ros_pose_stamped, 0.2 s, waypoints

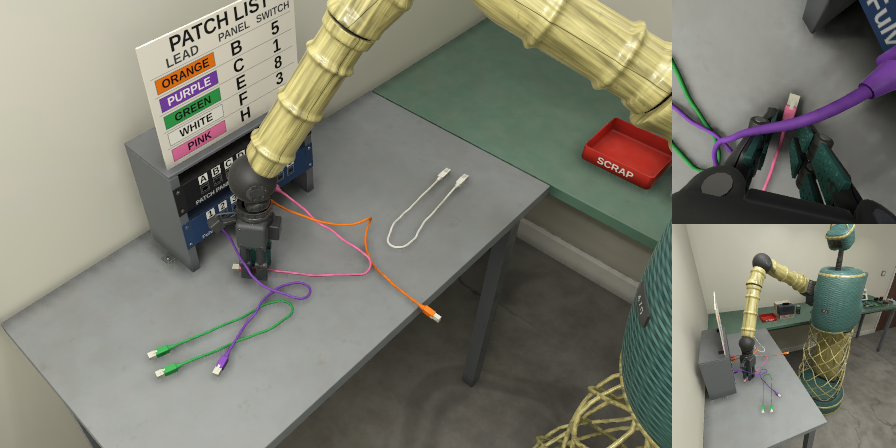R 827 -211 20, 7 2 -100, 7 -100 -1, 27. Base. Camera 496 615 1029, 14 -68 -72, -98 -18 -2
pose: {position: {x: 0.8266, y: -0.2114, z: 0.0204}, orientation: {x: -0.999, y: -0.037, z: -0.038, w: 0.006}}
gripper: {position: 0.0270}
base: {forward: 0.0000, left: 0.0000, turn_left: 0.000}

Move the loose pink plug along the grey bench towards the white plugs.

pose: {position: {x: 0.8267, y: -0.2114, z: 0.0200}, orientation: {x: -0.999, y: -0.036, z: -0.038, w: 0.007}}
gripper: {position: 0.0000}
base: {forward: 0.0003, left: 0.0000, turn_left: -0.001}
